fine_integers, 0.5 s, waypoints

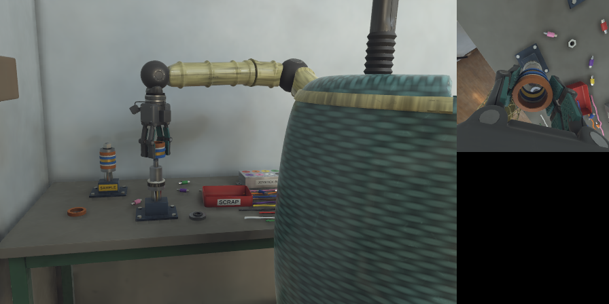R 705 -168 211, 1 1 -100, 1 -100 -1, 55. Base. Camera -58 634 433, 52 -83 -20, -85 -53 3
70484,-16770,21107,-31354,-121,-96,5514,0,0,0

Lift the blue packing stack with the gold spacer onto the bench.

72303,-24390,21651,-31374,-126,-80,4942,0,1,0
